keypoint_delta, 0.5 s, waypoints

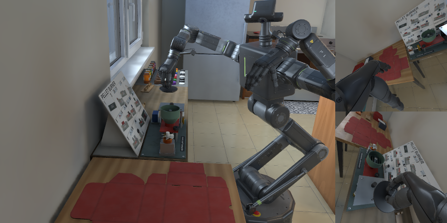R 15 428 1478, 0 100 1, -56 0 -83, 9, tips 15 34 124, 24 59 126, 6 59 125, -10 43 56, -22 42 51. L 351 297 1054, 0 100 0, 96 0 28, 96, tips 15 12 123, 21 -106 124, 4 -106 125, -13 -107 122, -28 -104 102. Base. Camera 630, 1 36 93, 100 -2 0

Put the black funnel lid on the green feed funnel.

R505499366494501491504500507t502516495i498490497m500493497r500500500l500500500 L500500500500499500500499500 B500500500
